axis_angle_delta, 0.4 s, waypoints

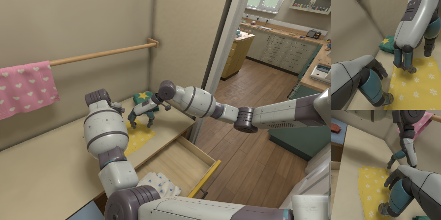R 708 -54 885, 0 0 -100, 68 73 1, 57, tips 21 19 153, 30 97 154, 6 96 154. L 815 41 887, -1 2 -100, -60 80 2, 57, tips 21 -19 153, 29 -97 154, 6 -97 154. Base. Camera 226 414 1526, 46 -64 -61, -75 -65 12

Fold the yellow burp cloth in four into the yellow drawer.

right position: -2.5 3.9 -0.8; rotation: -0.01 0.00 1.00 27.5; thumb: 0.0 0.0 0.0; index: 0.0 0.0 0.0; middle: 0.0 0.0 0.0
left position: -0.9 -2.8 -0.6; rotation: -0.06 -0.01 -1.00 27.3; gripper: 5.6; thumb: 0.0 0.0 0.0; index: 0.0 -0.1 0.0
base: 0.0 0.0 0.0
